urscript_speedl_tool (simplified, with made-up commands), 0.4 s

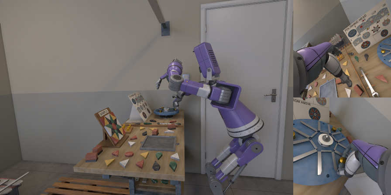R 287 407 1771, -1 100 -2, -23 1 97, 10, tips 17 29 107, 19 63 108, 7 45 63, -10 43 56. L 150 137 1474, 0 100 0, 98 0 -21, 96, tips 15 12 123, 21 -106 124, 4 -106 125, -13 -107 122. Base. Camera 480, -1 15 99, 100 5 0

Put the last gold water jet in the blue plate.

right: speedl(in_tool([0.001, -0.005, 0.000, -0.01, 0.00, 1.82]), a=5)
right: rq_move(255)
right: set_thumb([0.000, 0.000, 0.000])
right: set_index([0.000, 0.000, 0.000])
right: set_middle([0.000, 0.000, 0.000])
right: set_ring([0.000, 0.000, 0.000])
left: speedl(in_tool([0.000, 0.000, 0.000, 0.00, 0.00, 0.00]), a=5)
left: rq_move(0)
left: set_thumb([0.000, 0.000, 0.000])
left: set_index([0.000, 0.000, 0.000])
left: set_middle([0.000, 0.000, 0.000])
left: set_ring([0.000, 0.000, 0.000])
set_base([0.000, 0.000, 0.000])
